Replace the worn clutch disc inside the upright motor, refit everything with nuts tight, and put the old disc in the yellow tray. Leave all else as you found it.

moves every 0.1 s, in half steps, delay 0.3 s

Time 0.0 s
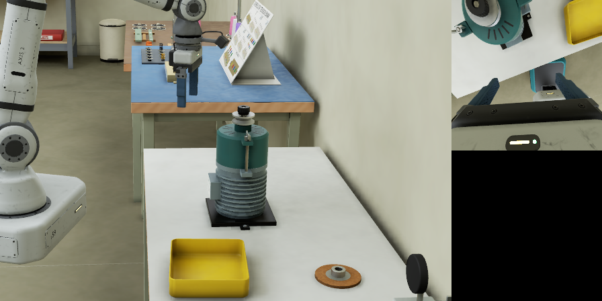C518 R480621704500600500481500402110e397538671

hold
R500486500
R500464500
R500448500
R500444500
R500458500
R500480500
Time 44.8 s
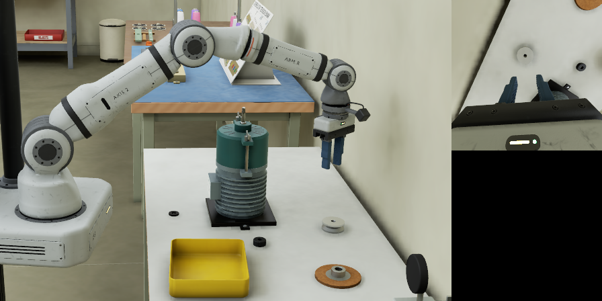C518 R571656697500600500428500430037e482578677

R438414543499526502500
R431424547499526502500
R423436551500526500500
R413450556500526500500
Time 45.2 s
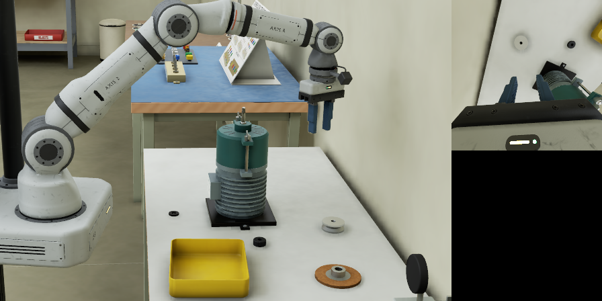C518 R562635704501600500417501444037e472566679

R408464561500524500500
R407482563499524502500
R407498563501522502500
R408516561502522501500
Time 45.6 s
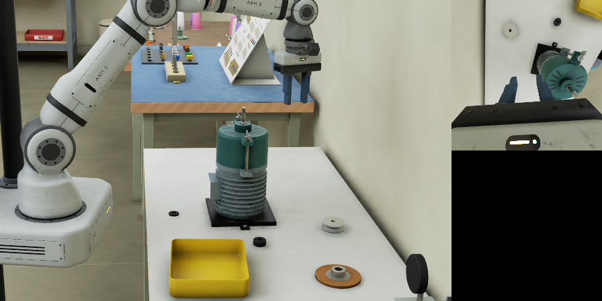C518 R546621714501600500408501461037e459556681

R410532560500520500500
R423554553500518500500
R438570543501516502500
R464576523501510502500
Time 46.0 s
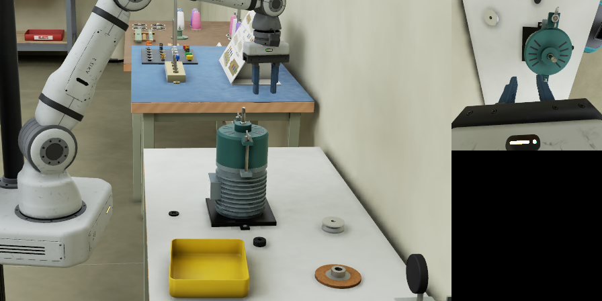C518 R527620727500600500403500477037e445549683

R485570508500506500500
R498552501500504500500
R500530500500504500471
R500512500
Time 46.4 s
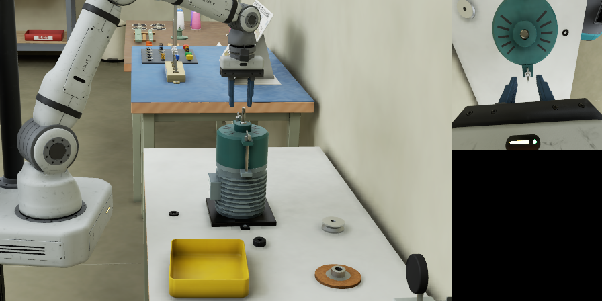C518 R513633735500600500401500488037e440547685

R500504500500498500500
hold
hold
R500500500500498500500
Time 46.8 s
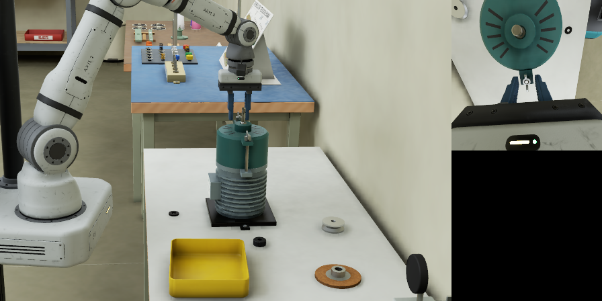C518 R513641736500600500400500490027e442548687

hold
hold
hold
R500500500500454500500
